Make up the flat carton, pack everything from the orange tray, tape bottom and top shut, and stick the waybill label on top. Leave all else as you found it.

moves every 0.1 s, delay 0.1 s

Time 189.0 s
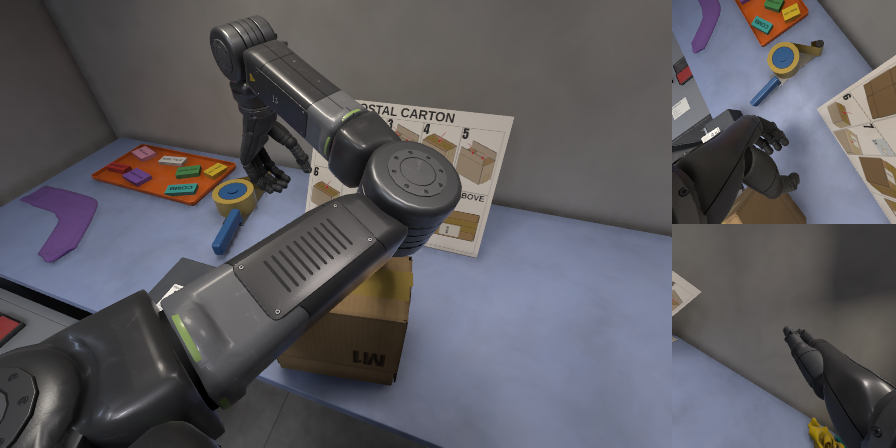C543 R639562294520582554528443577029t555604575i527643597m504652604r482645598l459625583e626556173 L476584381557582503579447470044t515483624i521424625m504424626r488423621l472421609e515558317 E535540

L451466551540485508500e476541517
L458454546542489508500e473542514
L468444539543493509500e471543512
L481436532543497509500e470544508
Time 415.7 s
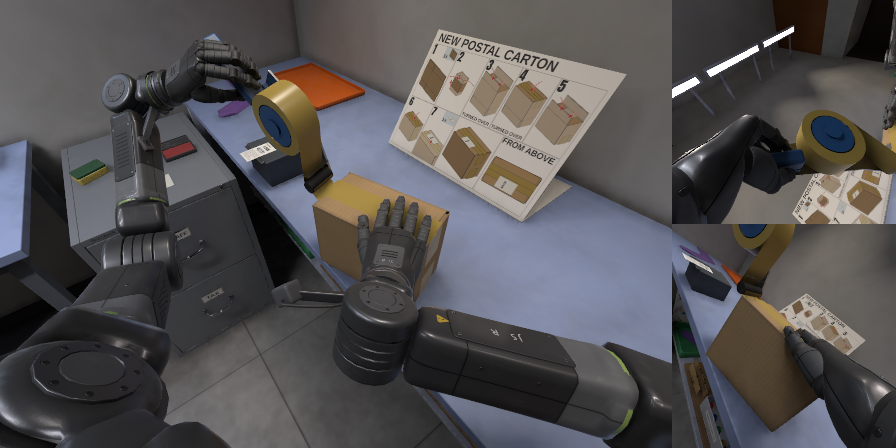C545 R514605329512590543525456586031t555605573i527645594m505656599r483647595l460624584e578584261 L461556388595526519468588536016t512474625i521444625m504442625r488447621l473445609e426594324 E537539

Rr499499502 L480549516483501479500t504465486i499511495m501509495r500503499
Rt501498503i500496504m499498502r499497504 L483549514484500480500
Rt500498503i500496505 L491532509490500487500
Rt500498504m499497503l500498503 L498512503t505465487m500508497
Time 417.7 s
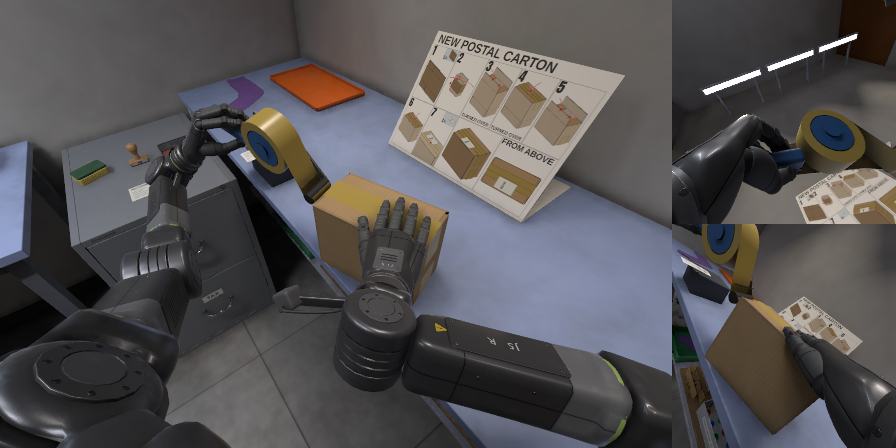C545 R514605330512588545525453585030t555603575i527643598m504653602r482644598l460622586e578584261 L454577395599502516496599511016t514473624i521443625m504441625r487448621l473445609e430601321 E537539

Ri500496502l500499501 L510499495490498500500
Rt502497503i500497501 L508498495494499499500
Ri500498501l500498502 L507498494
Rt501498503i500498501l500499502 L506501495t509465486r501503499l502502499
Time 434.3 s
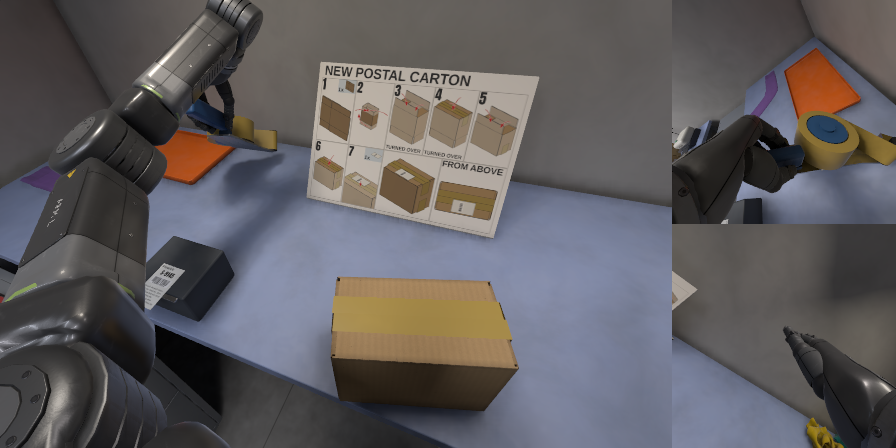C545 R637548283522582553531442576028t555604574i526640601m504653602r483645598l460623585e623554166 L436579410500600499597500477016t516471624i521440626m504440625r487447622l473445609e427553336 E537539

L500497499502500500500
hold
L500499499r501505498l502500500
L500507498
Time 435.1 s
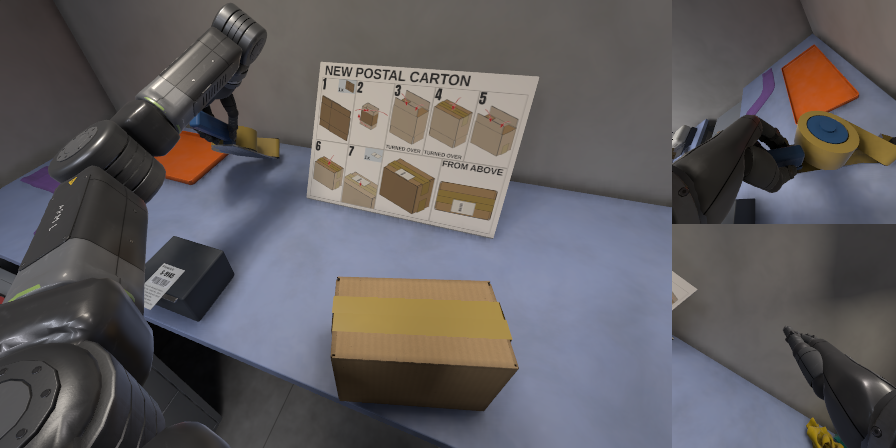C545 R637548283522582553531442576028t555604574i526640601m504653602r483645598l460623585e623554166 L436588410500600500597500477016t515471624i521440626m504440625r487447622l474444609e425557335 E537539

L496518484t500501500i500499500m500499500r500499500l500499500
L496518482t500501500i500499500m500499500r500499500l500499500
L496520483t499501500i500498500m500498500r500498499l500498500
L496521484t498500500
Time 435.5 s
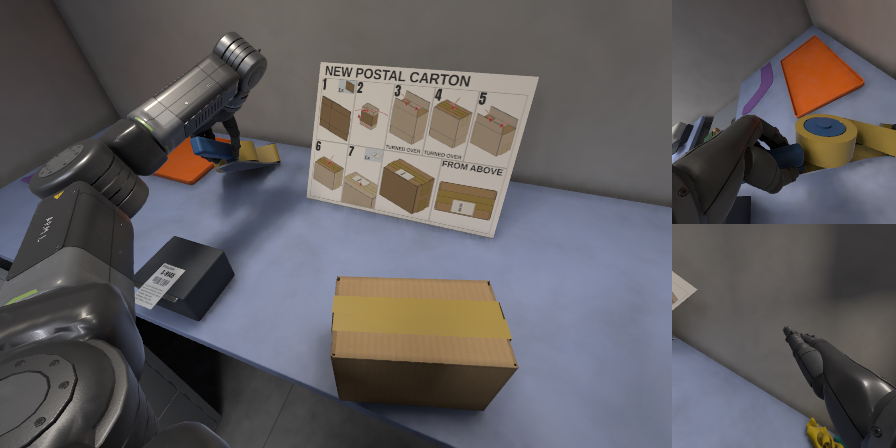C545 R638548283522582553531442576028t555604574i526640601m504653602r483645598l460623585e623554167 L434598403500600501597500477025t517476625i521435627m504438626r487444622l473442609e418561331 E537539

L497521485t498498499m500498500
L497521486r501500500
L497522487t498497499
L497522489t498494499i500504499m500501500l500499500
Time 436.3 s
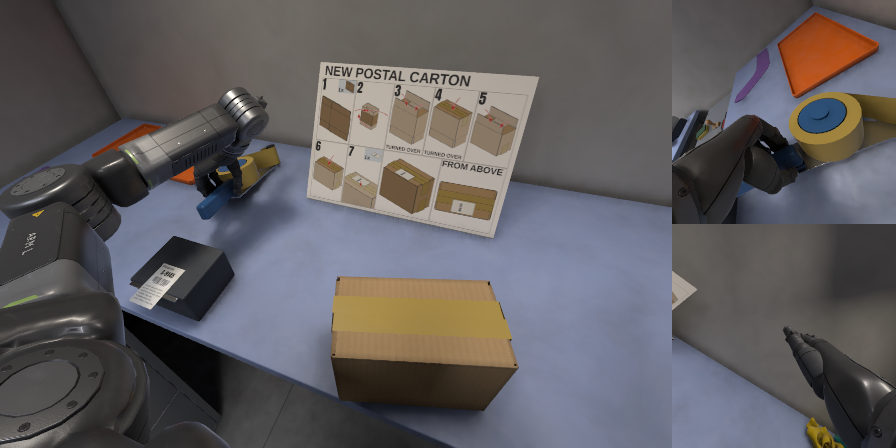C545 R637548284522582553531442576028t555604574i526640601m504653602r483645598l460623585e623554167 L432616396500600500597500476017t515474624i521441625m504440624r487441623l472439609e410565326 E537539

L499517495t501489498i500504499m500501500r501503499
L499510497t500497499i500501499m500499500r500501500l501500500
Lt500501500i500499500r500499500l500499500
Lt500501500i500498500m500498500r500499500l500497500
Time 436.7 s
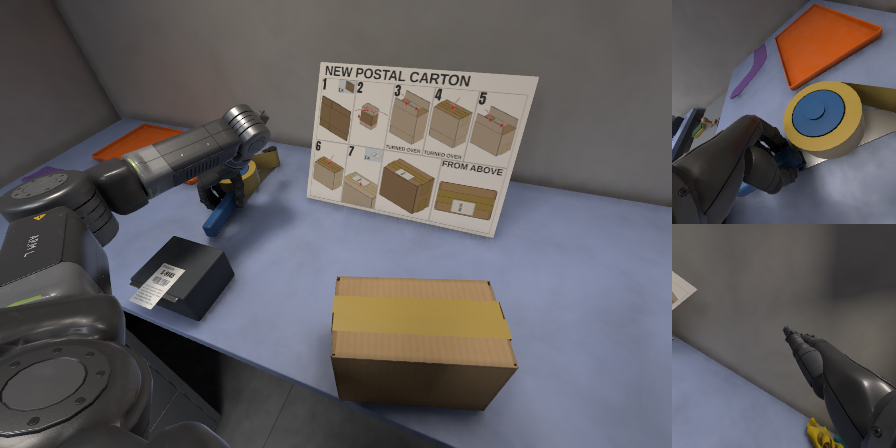C545 R637548283522582553531442576028t555604574i526640601m504653602r483645598l460623585e623554167 L432621395500600500597500477020t515476625i521441625m504440624r487441623l472440609e409566326 E537539

Lt500501500i500497500m500497500r500498500l500497500
Lt500502499i500497500m500497500r500497500l500496500
Lt500505499i500491500m500492500r500492499l500492500
Lt500509500i500486501m500487501r501490499l499485500
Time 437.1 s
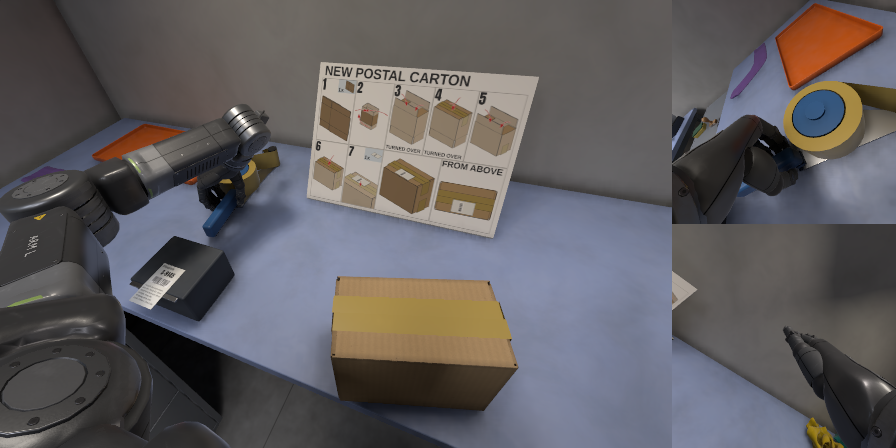C545 R638548283522582553531442576028t555604574i526640601m504653602r483645598l460623585e623554167 L432620395500600500597500477031t515480624i521434625m504433624r487434622l472431609e409566326 E537539

Lt500506501r501486499l500488500
Lt500502500l501493500
Lt500499500i500498500m500498500r500495499
Li500499500
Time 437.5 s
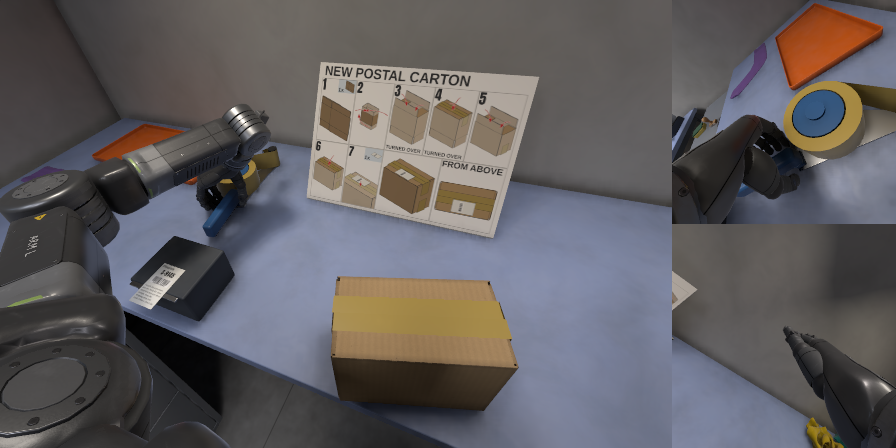C545 R638548283522582553531442576028t555604574i526640601m504653602r483645598l460623585e623554167 L432620395500600500597500477044t515483624i521424626m504424625r488423621l473421610e409566326 E537539

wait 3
L500499499
hold
hold
L500485500
L500472500e499489501
L500463499e499488501
L500463498
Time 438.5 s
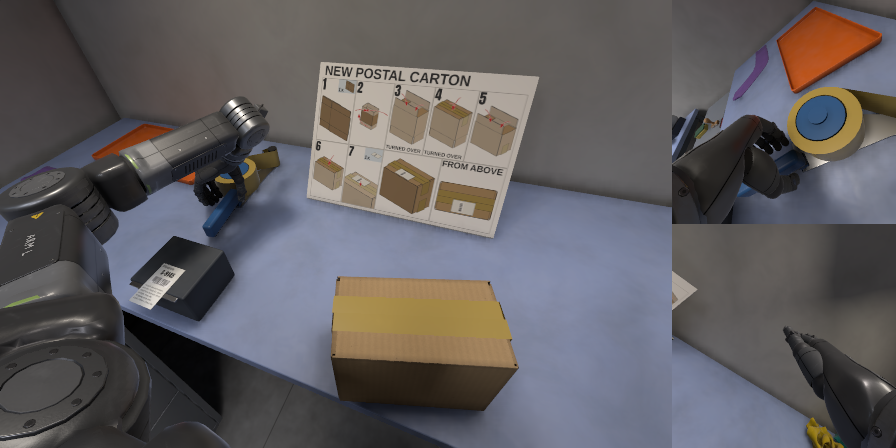C545 R638548284522582553531442576028t555604574i526640601m504653602r483645598l460623585e623554167 L432612395500600500597500477044t515483624i521424626m504424625r488423621l473421610e409563326 E537539

L500463499
L499466499
L500478499
L500490499
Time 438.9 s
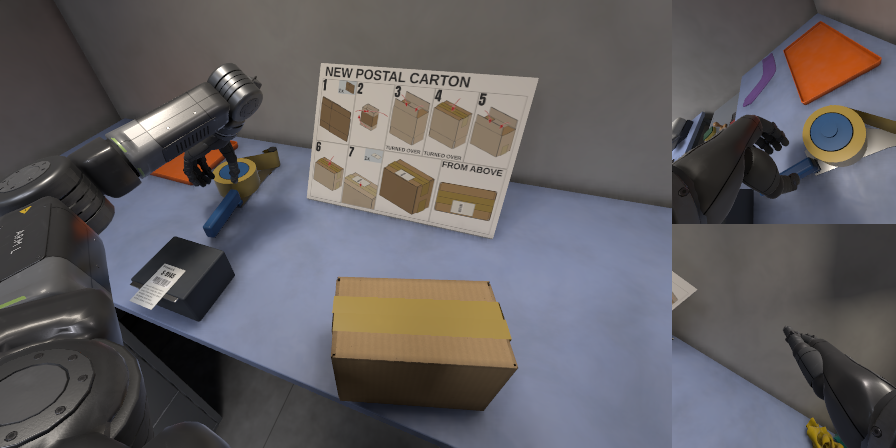C545 R638548284522582553531442576028t555604574i526640601m504653602r483645598l460623585e623554167 L432600395500600500597500477044t515483624i521424626m504424625r488423621l473421610e409561326 E537539

hold
hold
hold
L498476489504514501500
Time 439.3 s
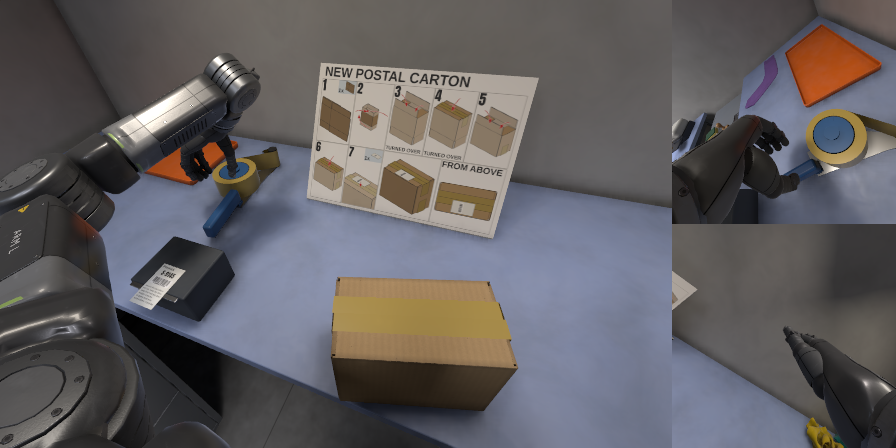C545 R638548284522582553531442576028t555604574i526640601m504653602r483645598l460623585e623554167 L432599395500600500597500477044t515483624i521424626m504424625r488423621l473421610e409561326 E537539

L498454480508528501500
L509447477510535501500
L527457482510535501500
L546468489509534501500
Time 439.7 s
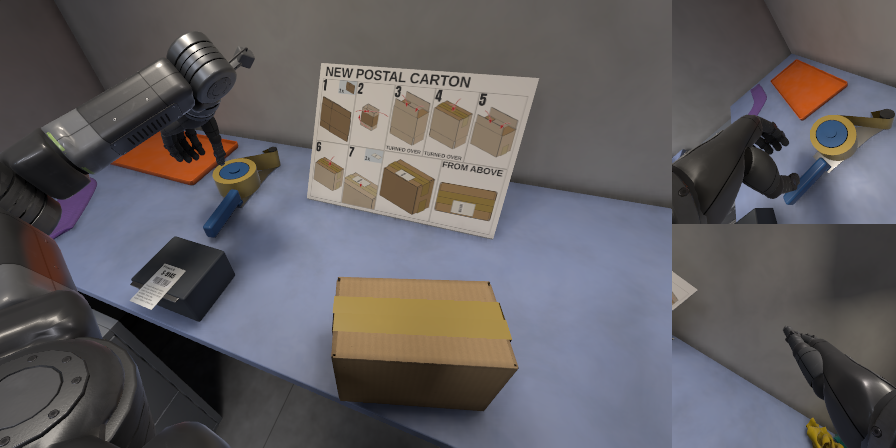C545 R638548284522582554531442576028t555604574i526640601m504653602r483645598l460623585e624554167 L437582389501599512579507438044t515483624i521424626m504424625r488423621l473421610e398555317 E537539

L557475493509533501500
L564478495509533501500
L565479495510533501500
L565479495510533501500
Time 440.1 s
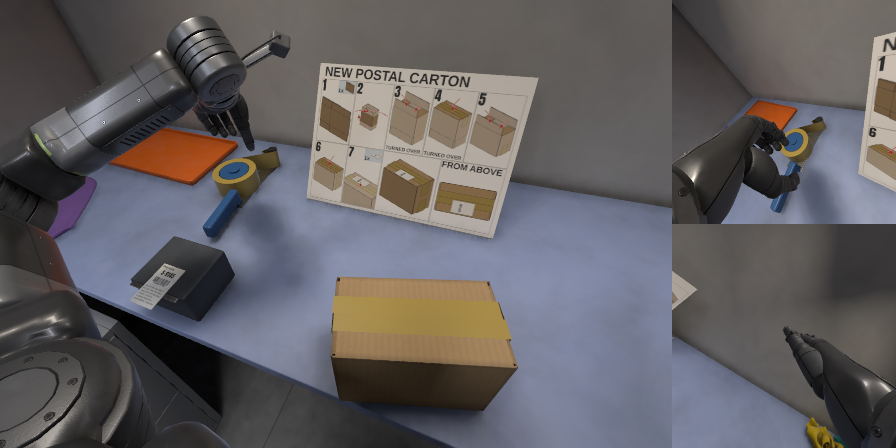C545 R638548284522582553531442576028t555604574i526640601m504653602r483645598l460623585e623554167 L464571386509597525537520409044t515483624i521424626m504424625r488423621l473421610e400555319 E537539

L565480495509532501500e515501514
L565480496509532501500
L566479496509533500500
L566480496509534500500
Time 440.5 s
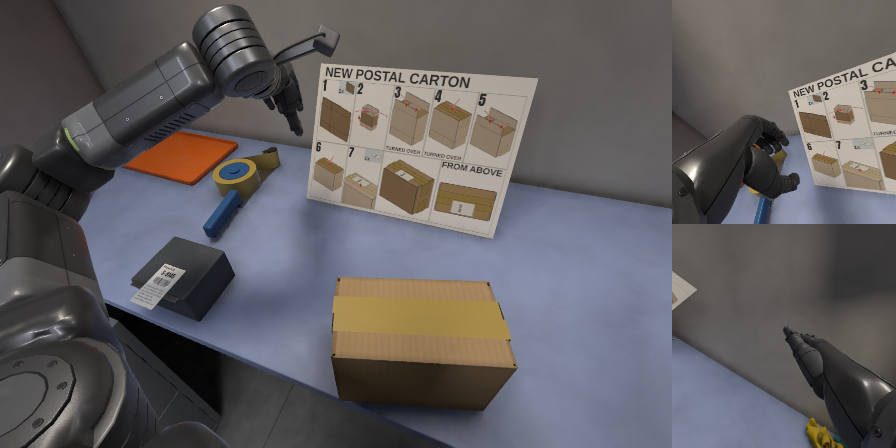C545 R638548284522582553531442576028t555604574i526640601m504653602r483645598l460623585e623554167 L488564385518594530499530405044t515483624i521424626m504424625r488423621l473421610e408556326 E537539

L565480496509533500500
L564480496510533501500
L564480497510533501500e530500517
L564480497509533500500
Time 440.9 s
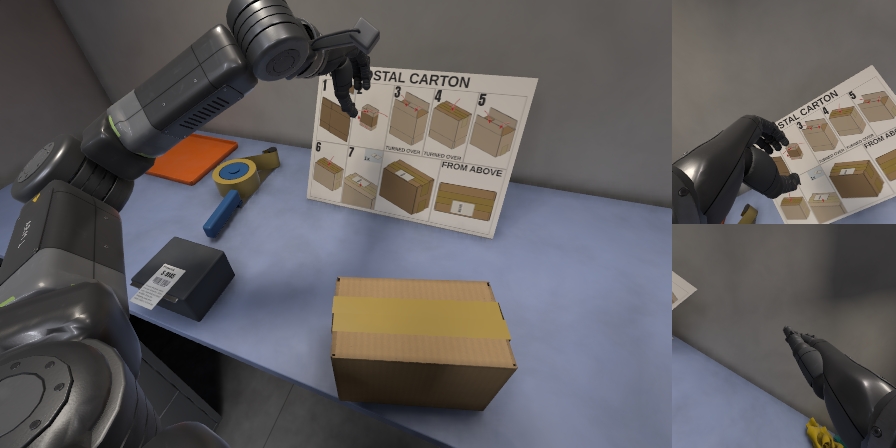C545 R638548284522582553531442576028t555604574i526640601m504653602r483645598l460623585e623554167 L515556383530590530456541420044t515483624i521424626m504424625r488423621l473421610e419557333 E537539

L565479497509533500500
L565479497509533500500
L561480498509531500500
L539487499506520499500
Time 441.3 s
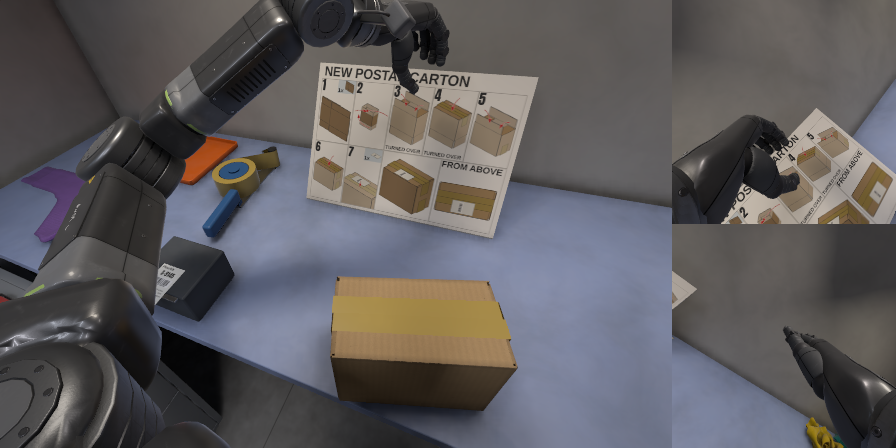C545 R637548284522582553531442576028t555604574i526640601m504653602r483645598l460623585e623554167 L543547381543587524424549457044t515483624i521424626m504424625r488423621l473421610e436556339 E537539

L516494500
hold
hold
hold
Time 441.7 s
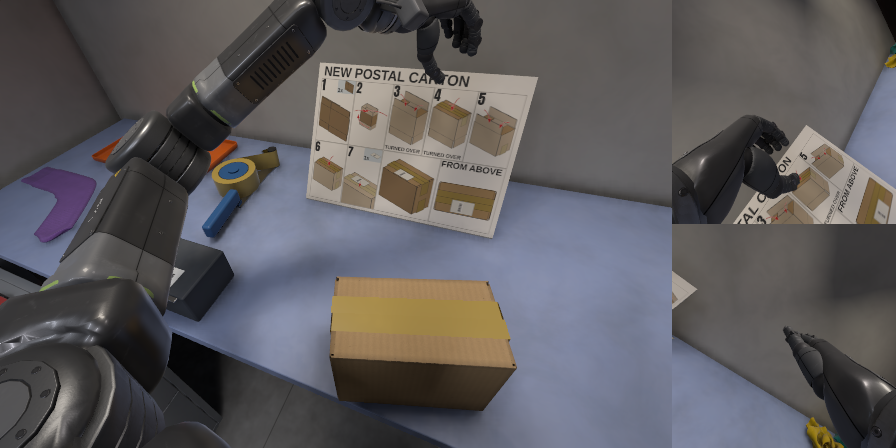C545 R637548283522582553531442576028t555604574i526640601m504653602r483645598l460623585e623554167 L545547381545586524424550460044t515483624i521424626m504424625r488423621l473421610e440556340 E537539

hold
hold
L498500500
L498500500
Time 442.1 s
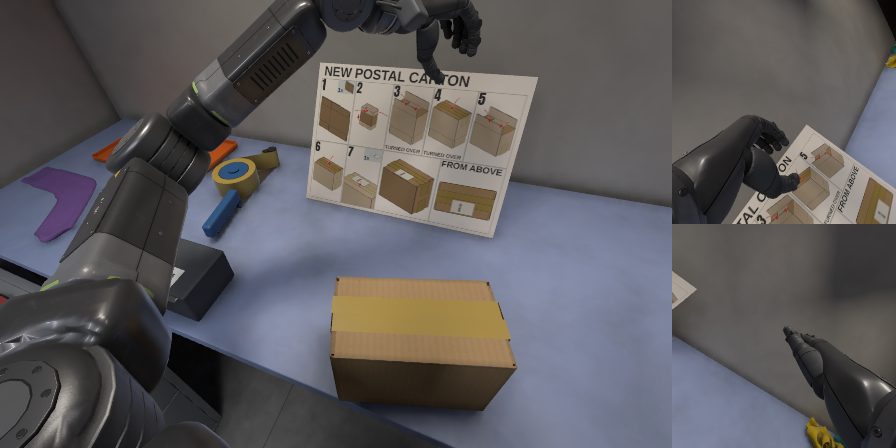C545 R637548283521582553531442576028t555604574i526640601m504653602r483645598l460623585e623554167 L545547381545586523424550459044t515483624i521424626m504424625r488423621l473421610e440556340 E537539

hold
hold
hold
Rt511492504i499499501m500493507r500498501
Rt523467520i494487511m499454524r500479515l500491508 L499499499
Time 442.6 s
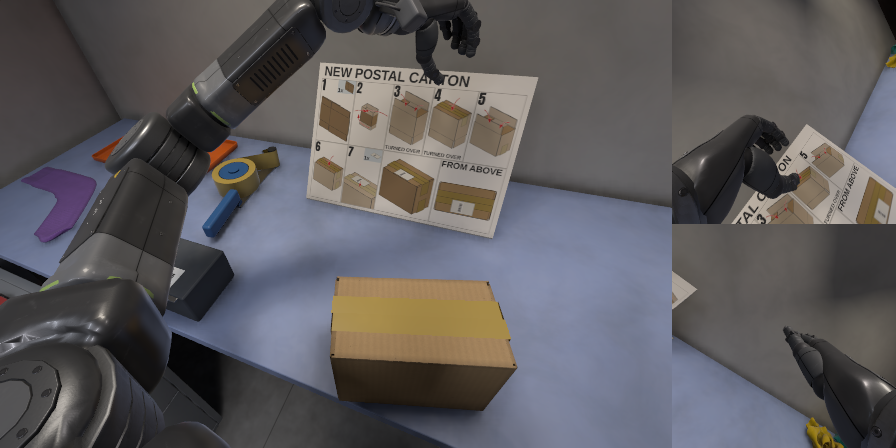C545 R637548283522582553531442576028t558602576i526640602m504652604r483644598l460623585e623554167 L545547381545586523424550459044t515483624i521424626m504424625r488423621l473421610e440556340 E537539

Rt514438538i491474519m500409508r504428519l506457520
Rt479416544i492472517m502407468r507404484l515424499
Rt441416529i495481509m503444450r506428454l516432468
Rt447447511r503472452l505465458
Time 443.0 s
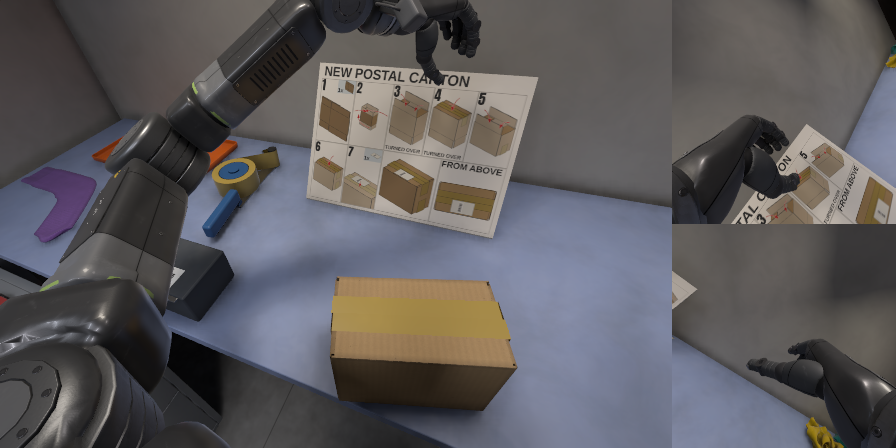C545 R637548283522582553531442576056t535504626i516605624m506545581r489542579l473541577e623554167 L545547381545586523424550459044t515483624i521424626m504424625r488423621l473421610e440556340 E537539

Rt469473498r501496477l505493476
Rt489491497m500500497l504500491
Ri500503499l502500496
Rm500500499 Lt501499500i500498500
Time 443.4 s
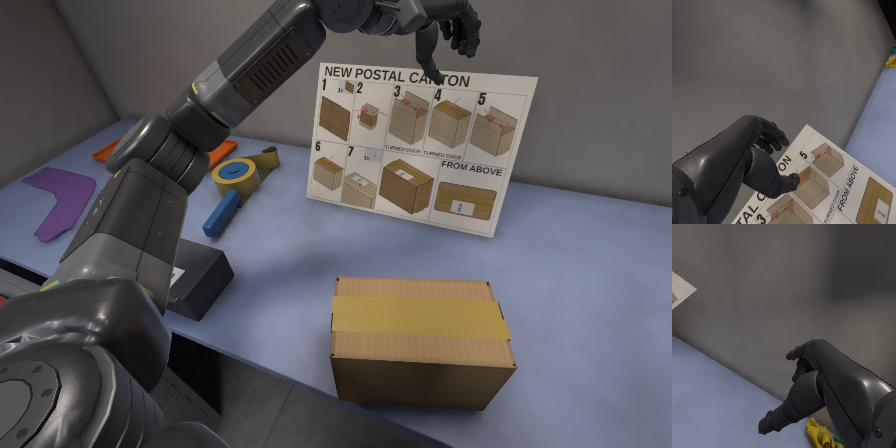C545 R637548283522582553531442576071t516488623i515604624m506544575r490540566l479539561e623554167 L545547381545586523424550459044t515483624i521424626m504424625r488423621l473421610e440556340 E537539

Rt499499500 Lt521489500i501489500m500492502r500498501
Lt545468490i502466495m500476504r499486502l498494499
Lt550448474i504446480m500444492r497464497l493480494
Lt528437459i504451475m500441482r496447484l490469487
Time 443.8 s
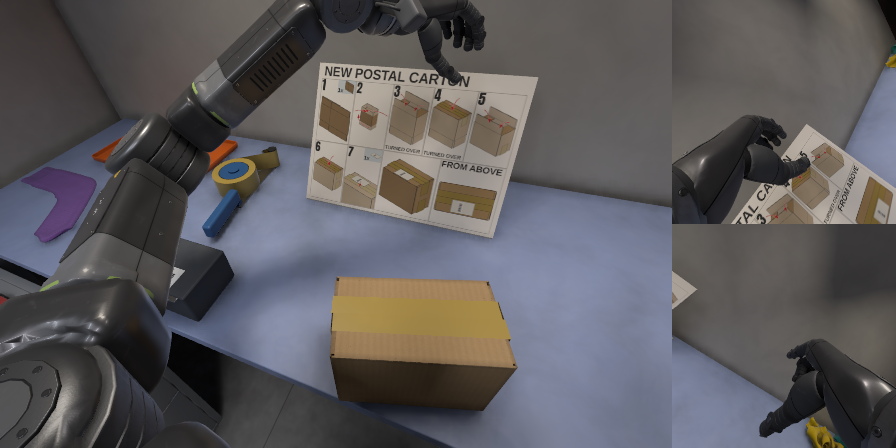C545 R637548283522582553531442576072t515488623i515606624m506544574r490540566l479539560e623554167 L545547381545586523424550459049t569442608i524377614m504380625r486395621l468407606e440556340 E537539

Lt500445459i503474483m500460480r497456481l491468481
Lt485466475i501491492m500484488r498475484l495481486
Lt492490492i500496496m500491491r499493494l498492493
Lt496502504i496511510m500507505r500502501l499496496
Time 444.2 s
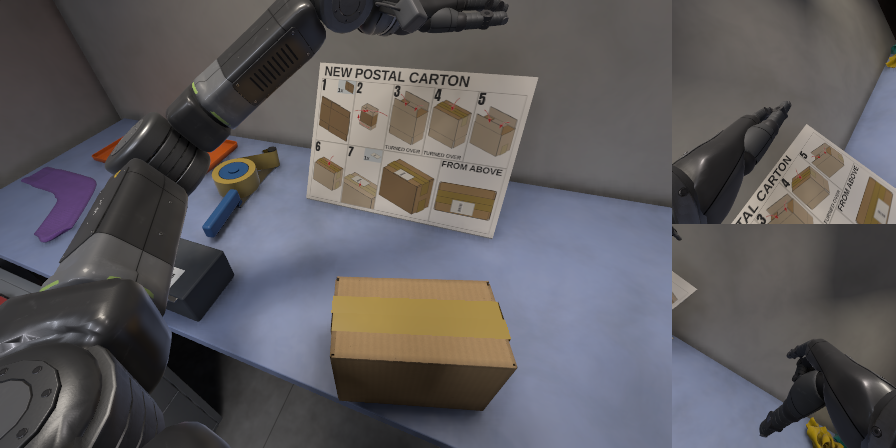C545 R637548283522582553531442576072t515488623i515606624m506544574r490540566l479539560e623554167 L545547381545586523424550459028t561399575i526360601m504352607r483361603l461382590e440557340 E537539

Lt495517512i491544526m499550519r501534517l500510507
Lt484529513i491575525m501593499r505580505l506545515
Lt473540504i497575510m502585463r506588469l514574493
Lt470537494i500546498m502547451r505557450l514562465
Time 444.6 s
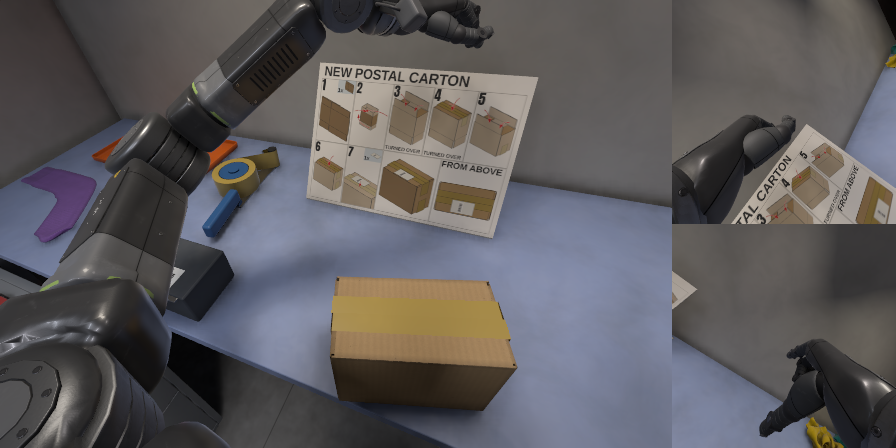C545 R637548283522582553531442576072t515488623i515606624m506544574r490540566l479539560e623554167 L545547381545586523424550459000t538435588i517441627m505451594r489454593l465450594e440556340 E537539

Lt480524492i501518496r502517463l518528462
Lt489514498i500505499r501502486l505504480
Lt497504498m500501497r500500494l500501492
Lt497504498i500502500m500500498r500500496l500500495 B499501501
